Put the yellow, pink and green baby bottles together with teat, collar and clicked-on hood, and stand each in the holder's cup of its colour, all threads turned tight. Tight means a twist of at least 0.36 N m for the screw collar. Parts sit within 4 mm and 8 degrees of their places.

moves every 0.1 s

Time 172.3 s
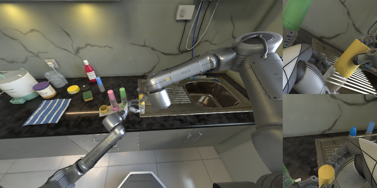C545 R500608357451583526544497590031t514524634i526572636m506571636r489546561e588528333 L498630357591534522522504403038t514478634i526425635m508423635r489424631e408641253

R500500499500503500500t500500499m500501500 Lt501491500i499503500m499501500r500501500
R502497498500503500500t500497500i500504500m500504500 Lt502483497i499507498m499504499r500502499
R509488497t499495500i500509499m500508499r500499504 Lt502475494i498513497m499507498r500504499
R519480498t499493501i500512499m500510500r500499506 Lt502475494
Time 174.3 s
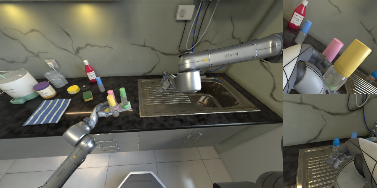C544 R527591363452583528547498588056t513515634i525587635m507587635r489544571e616515312 L451619346582535546548503412036t514476634i525425636m507423635r489424631e388632224

L453496519500491500500t499486497
L457493522500491500500t499484497i499508499
L464492522500493501500t500480495i499510498m500505498
L474494519500495501500t500480495r500503499
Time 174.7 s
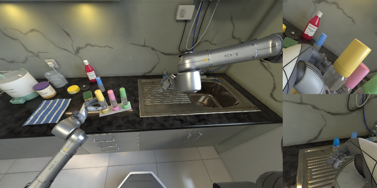C544 R527591363452583528547498588056t513515634i525587635m507587635r489544571e616515312 L433617355576535555558503418036t514476634i525425635m507423635r489424631e382629227

L483499513t499481496
L491503507t499482496i499509498m500505499
L497502503t499482496r500502500
Lt499482496
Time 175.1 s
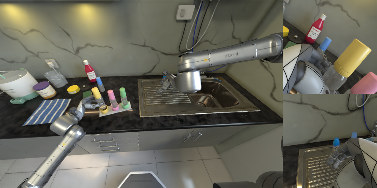C544 R527591363452583528547498588056t513515634i525587635m507587635r489544571e616515312 L428617359575535556559503420036t514476634i525425635m507423635r489424631e381628229

Lt499483496
Lt499483496i499508498
Lt499484497r500503499
Lt498484497
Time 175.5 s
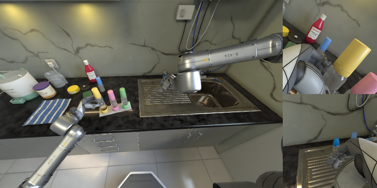C544 R527591363452583528547498588056t513515634i525587635m507587635r489544571e616515312 L428617359575535557560503420036t514476634i525425635m507423635r489424632e381628229

L501499499t498484497
Lt498483496m500504499r500502500
Lt498484496
L501499498t498484497i499507499
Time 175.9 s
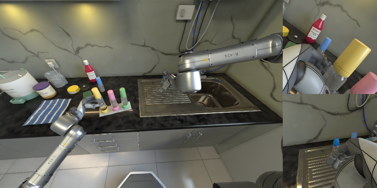C544 R527591363452583528547498588056t513515634i525587635m507587635r489544571e616515312 L428617359575535557560503420036t514476634i525425635m507423635r489424632e381628230

Lt498485497
Lt498485497r500503499
L500500500t498485497
L500503501500500502500t498486497i499507498
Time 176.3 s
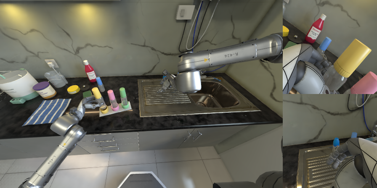C544 R527591363452583528547498588056t513515634i525587635m507587635r489544571e616515312 L428617359575535557560503420036t514476634i525425636m507423635r489424631e381628229

L501508500t497487497i500506498m500503499r500502500
L501513499t497487497
L500516499t497486497
L500516499t498483496i499508499m500504499r500503499
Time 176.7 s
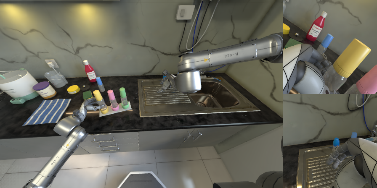C544 R527591363452583528547498588056t513515634i525587635m507587635r489544571e616515312 L428623359574537556559504420036t514476634i526425635m507423635r489424632e383630228

L500513499t498481496m500505499
L500509499t498481495i499509498
L500506499t498482496
L500504499t497483496i499508498
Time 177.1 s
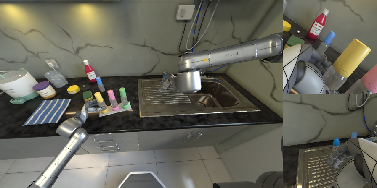C544 R527591363452583528547498588056t513515634i525587635m507587635r489544571e616515312 L428627359574537556559504420036t514476634i526425635m507423635r489424631e385631227

L500502499t497484497
Lt497484497
L501500499t497485497m500504499
Lt497485497i499507499r500502500e497498502
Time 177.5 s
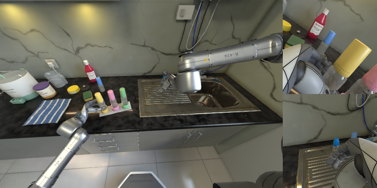C544 R527591363452583528547498588056t513515634i525587635m507587635r489544571e616515312 L428628359574537557559504420036t514476634i525425635m507423635r489424631e385631227

Lt497486497i499506499
Lt496486497
Lt497489498i499505499m500503500
L500500499500501500500t499495499i500502499m500501499r500501500
L500500499500502500500t500501500i501500500m500500499r500499500
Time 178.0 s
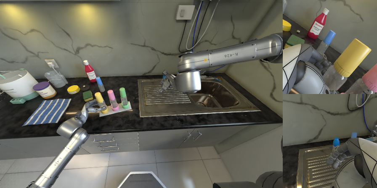C544 R527591363452583528547498588056t513515634i525587635m507587635r489544571e616515312 L428628359574536556559504419037t514476634i525424636m507423635r489424632e384630227

L500500500500503500500i500499500m500499500
L500500500500503500500r500499500
L499499499500503500500t500501500i499499500m500499500r500499500
L499499499500503500500t500502500i500498500m500498500r500497500
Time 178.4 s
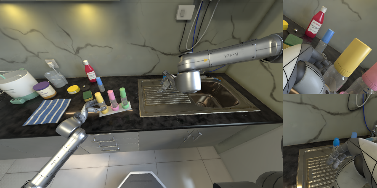C544 R527591363452583528547498588056t513515634i525587635m507587635r489544571e616515312 L428628359576537553556504417041t514479635i525423636m507421635r489423632e380628228

L500499500500503500500t499505500i500493500m500494500r500493500
L500498499t499508499i500491500m500491500r500491500
L495495495500502500500t499509499i500489500m499489500r500489499
R501499499 L489490490t499508500i499490500m499490500r500490499
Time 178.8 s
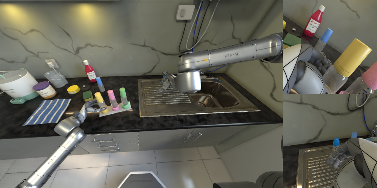C545 R527591363452583528547498588056t513515634i525587635m507587635r489544571e616515312 L427628359578537550553503415057t513486634i525414636m507412635r489413632e376624228

L481482484t499505500m499495500
L476476480i500497500r500497500
L474473479
L474473479
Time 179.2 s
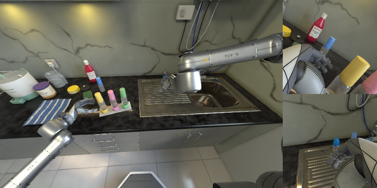C544 R527591363452583528547498588056t513515634i525587635m507587635r489544571e616515312 L419620353578537550552503415067t512491634i525407636m506407635r489407631e367614221

L479478482
L485484487
L492490493
hold
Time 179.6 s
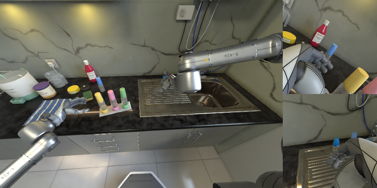C544 R527591363452583528547498588056t513515634i525587635m507587635r489544571e616515312 L411612346579537550552503415067t512491634i525407636m506407635r489407631e361604215

hold
hold
hold
hold
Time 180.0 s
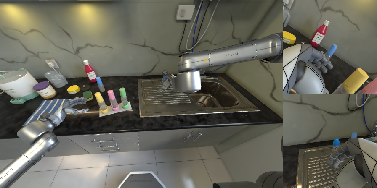C544 R527591363452583528547498588056t513515634i525587635m507587635r489544571e616515312 L411612346579537550552503415067t512491634i525407636m506407635r489407631e361604215

hold
hold
hold
hold
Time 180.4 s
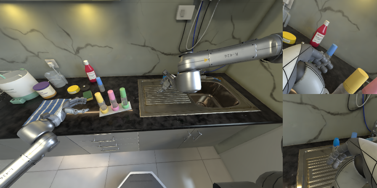C544 R527591363452583528547498588056t513515634i525587635m507587635r489544571e616515312 L411612346579537550552503415067t512491634i525407636m506407635r489407631e361604215

done
